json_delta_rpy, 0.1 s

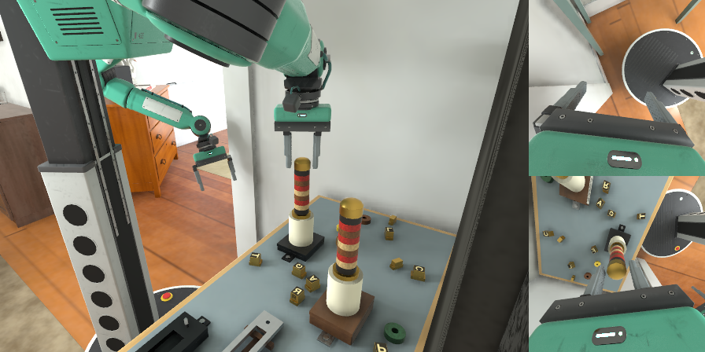R 459 -105 1003, 0 -1 -100, -100 5 0, 45. L 166 264 777, 29 -28 -92, -88 -46 -14, 110. Base. Camera 451 -747 1254, -11 91 -40, 99 10 -3

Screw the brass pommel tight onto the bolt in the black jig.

{"right": {"position": {"x": 0.0, "y": 0.8, "z": -0.5}, "rotation": {"roll": 0.1, "pitch": -0.1, "yaw": 11.7}}}
